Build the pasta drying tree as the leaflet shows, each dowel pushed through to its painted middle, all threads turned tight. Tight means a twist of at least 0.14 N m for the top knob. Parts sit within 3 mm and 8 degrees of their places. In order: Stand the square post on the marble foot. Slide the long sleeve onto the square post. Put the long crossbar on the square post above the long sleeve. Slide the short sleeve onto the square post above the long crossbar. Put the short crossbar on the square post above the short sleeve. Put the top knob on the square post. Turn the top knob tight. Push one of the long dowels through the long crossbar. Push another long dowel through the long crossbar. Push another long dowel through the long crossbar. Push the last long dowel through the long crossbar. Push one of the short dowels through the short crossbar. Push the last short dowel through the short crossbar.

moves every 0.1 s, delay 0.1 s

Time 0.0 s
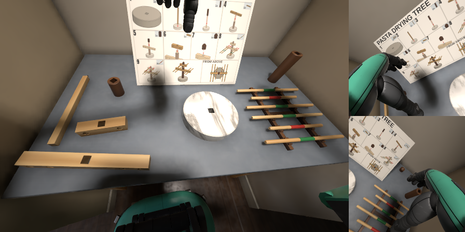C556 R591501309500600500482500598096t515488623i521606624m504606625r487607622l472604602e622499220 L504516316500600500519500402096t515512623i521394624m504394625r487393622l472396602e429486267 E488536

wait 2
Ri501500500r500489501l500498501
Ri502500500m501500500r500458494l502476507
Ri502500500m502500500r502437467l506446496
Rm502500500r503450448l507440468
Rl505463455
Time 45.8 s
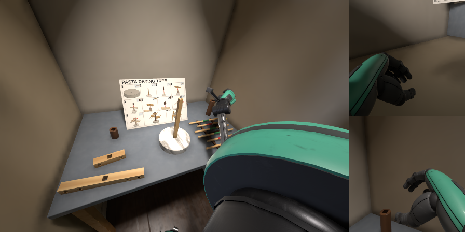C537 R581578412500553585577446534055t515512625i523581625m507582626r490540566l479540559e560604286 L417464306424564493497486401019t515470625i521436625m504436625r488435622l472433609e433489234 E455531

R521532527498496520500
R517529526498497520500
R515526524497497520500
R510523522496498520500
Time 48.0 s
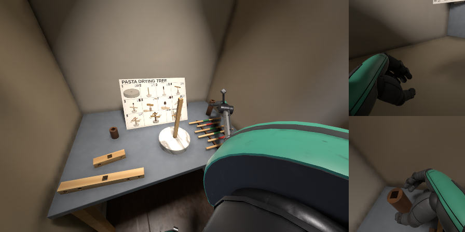C537 R585605438462551577590501544055t515512625i523581625m507582626r490540566l479540559e562593308 L417464306424564493497486401019t515470625i521436625m504436625r488435622l472433609e433489234 E455531

R497506506
hold
R500501500
hold
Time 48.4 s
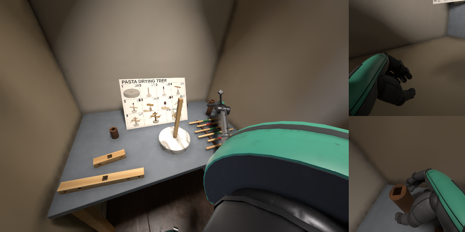C537 R584608441462551578590501543055t515512625i523581625m507582626r490540566l479540559e562592310 L417464306424564493497486401019t515470625i521436625m504436625r488435622l472433609e433489234 E455531

Rt500506500i500495500m500494500
hold
Rt500506500i500495500m500494500
Rt500505500i500495500m500494500
Rt500504500i500495500m500494500
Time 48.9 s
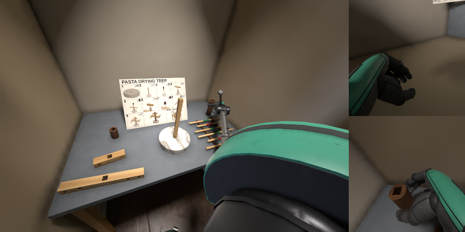C537 R584608441462551578590501543041t515518625i523575626m507574626r490540566l479540559e562592310 L417464306424564493497486401019t515470625i521436625m504436625r488435622l472433609e433489234 E455531

Rt500504500i500495500m500494500
Rt500500499i500495500m500499500
Ri500494500m500500499
Rt500506499i500498499m499496498
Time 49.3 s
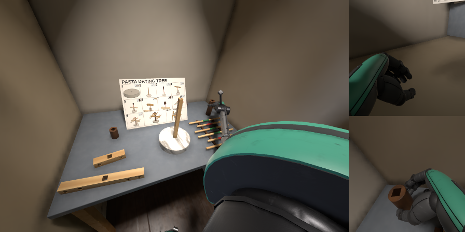C537 R584608441462551578590501543037t515518624i524570626m507571626r490540566l479540559e562592310 L417464306424564493497486401019t515470625i521436625m504436625r488435622l472433609e433489234 E455531

Rt501514498i500497499m499493498r500501498l500500498
Rt502520496i499494498m499491497r500500497
Rt502519496i499492498m500490497r500500497l500500497
Rr500500497
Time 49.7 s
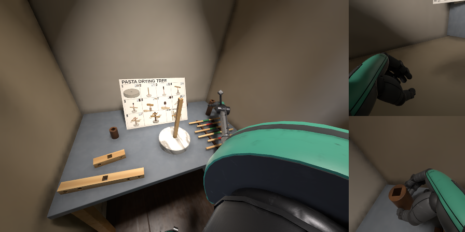C537 R584608441462551578590501543034t515521624i524570625m506570625r490540564l479540557e562592310 L417464306424564493497486401019t515470625i521436625m504436625r488435622l472433609e433489234 E455531

Rr500500497l501501498
Rt501518496r500500497l501501498
Rr500500497l500501498
hold
R500498500r500501497l500500498
R499493499500499500500
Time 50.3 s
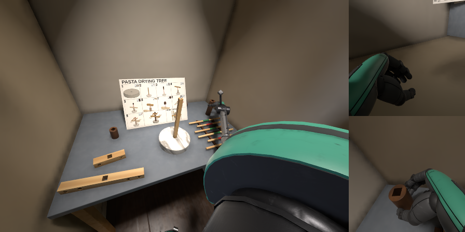C537 R584608441462551578590501543034t515521624i524570625m506570625r490540559l478541554e562592310 L417464306424564493497486401019t515470625i521436625m504436625r488435622l472433609e433489234 E455531

R498486499500498500500l500501498
R495477495500495500500e513499495
R491470490501492499500r500501499l500501499e518500490
R483465483501488499500
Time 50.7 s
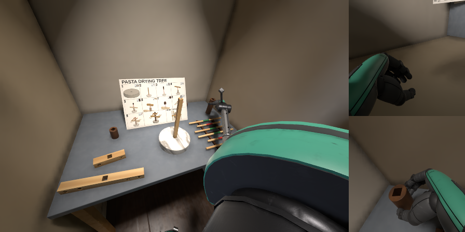C537 R583601439459551576588501547034t515521624i524570625m506570625r490541557l478542552e566592307 L417464306424564493497486401019t515470625i521436625m504436625r488435622l472433609e433489234 E455531

R476464477500484499500
R470465472500482499500r499501499
R467466469500481500500
R466466468500481500500
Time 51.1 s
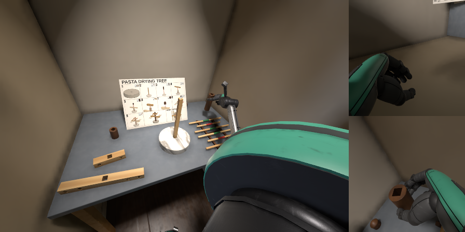C537 R572588430445551566576499564034t515521624i524570625m506570625r490542556l478542551e573593301 L417464306424564493497486401019t515470625i521436625m504436625r488435622l472433609e433489234 E455531

R467464468500480500500
R468462469499481500500
R470460470499481500500
R471459471500482500500
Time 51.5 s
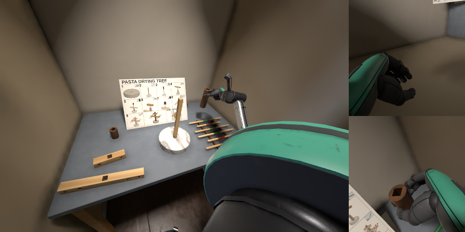C537 R558574417431552550558499582034t515521624i524570625m506570625r490542556l478542551e579591298 L417464306424564493497486401019t515470625i521436625m504436625r488435622l472433609e433489234 E455531

R472458471500482501500
R473458470500482501500
R473458469499482501500
R473458469499483501500e509485511
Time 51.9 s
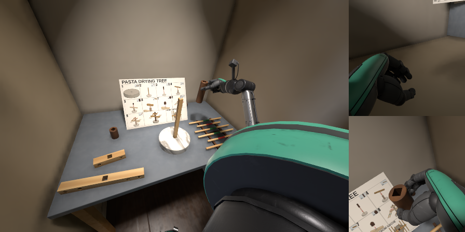C537 R547558404420552531536499593034t515521624i524570625m506570625r490542556l478542551e582587300 L417464306424564493497486401019t515470625i521436625m504436625r488435622l472433609e433489234 E455531

R473458469500483501500
R473460467500482501500
R473461466500482501500
R471463466500482501500
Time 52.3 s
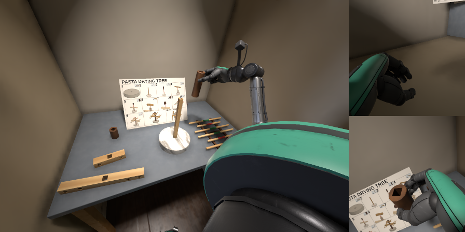C537 R535542390415551511514500599034t515521624i524570625m506570625r490542556l478542551e584581305 L417464306424564493497486401019t515470625i521436625m504436625r488435622l472433609e433489234 E455531

R471465465499482501500
R470471464499482501500
R471477464500484501500
R474488468500488501500
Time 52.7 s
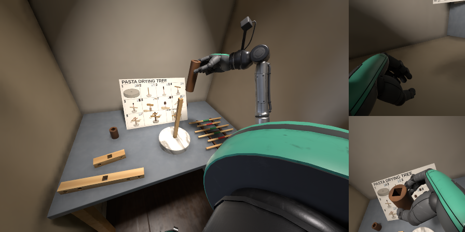C537 R523529376414551490490501599034t515521624i524570625m506570625r490542556l478542551e584576311 L417464306424564493497486401019t515470625i521436625m504436625r488435622l472433609e433489234 E455531

R479497474500492501500
R487505483
R493508490500498500500
R497507496
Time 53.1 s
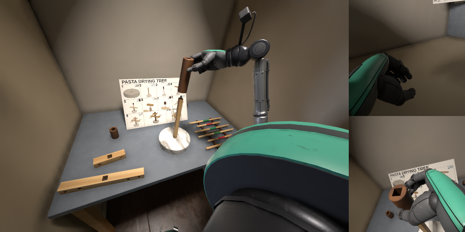C537 R516529366415550483480501598034t515521624i524570625m506570625r490542556l478542551e583578310 L417464306424564493497486401019t515470625i521436625m504436625r488435622l472433609e433489234 E455531

hold
hold
hold
hold
R500501500
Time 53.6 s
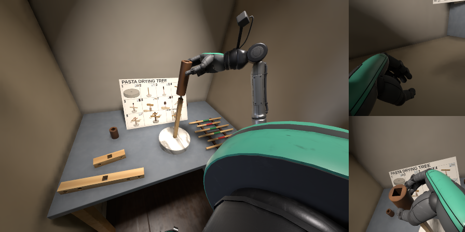C537 R515530365416551482480501598034t515521624i524570625m506570625r490542556l478542551e583578309 L417464306424564493497486401019t515470625i521436625m504436625r488435622l472433609e433489234 E455531

R500502501500499499500
R500504501500499498500
R500504501500499497500
R500505501
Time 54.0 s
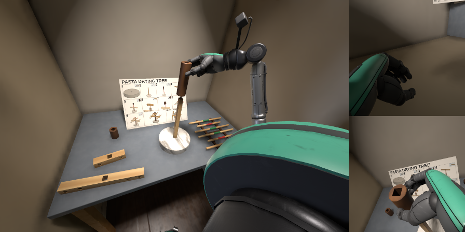C537 R515532366417553481479501598034t515521624i524570625m506570625r490542556l478542551e583578309 L417464306424564493497486401019t515470625i521436625m504436625r488435622l472433609e433489234 E455531

R500504500
R500505500t500518496r500501500
R500504499
R500505500
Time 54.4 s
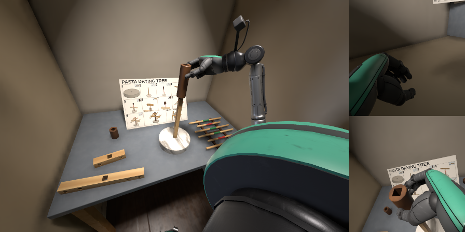C537 R515534366417553481478502598034t514521624i524570625m506570625r490543556l478542551e583579308 L417464306424564493497486401019t515470625i521436625m504436625r488435622l472433609e433489234 E455531

R501504500
R501505500
R500505499
R500505499
